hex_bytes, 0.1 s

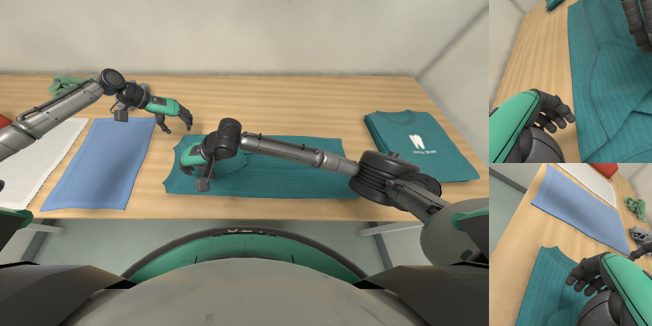R -137 461 221, 1 100 -1, -96 1 28, 56, tips 15 11 124, 21 82 125, 4 82 126, -13 82 122, -28 85 109. L -244 460 405, 0 100 1, -96 1 -27, 56, tips 15 -11 125, 21 -82 125, 4 -83 126, -13 -83 122, -27 -85 110. Base. Head 0 57. Camera 1356, 0 87 49, 100 0 0

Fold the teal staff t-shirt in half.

8408CC8337FA7E573A69B8008008008008008008008008008008008008008008007EB7A683A8008038BC6A8800800800800800800800800800800800800800800800800800800800800
